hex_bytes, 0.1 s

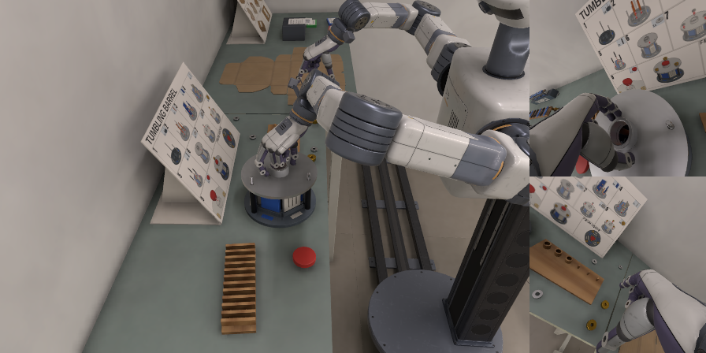R 131 598 1201, 0 100 0, -100 0 9, 68, tips 15 -9 124, 15 103 125, 6 44 74, -10 40 66, -21 40 59. L 3 643 826, 1 100 1, 92 -1 39, 63, tips 15 -7 124, 23 -85 126, 6 -85 126, -10 -41 62, -21 -39 57. Base. Camera 771, -3 63 77, 100 5 0

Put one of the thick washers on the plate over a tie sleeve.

84780683680080079A76180580F7FC8007D97EA8008008008008008008008008007A67D47787FF7FE8545778008008008008008008008008008008008007FB80480D800800800
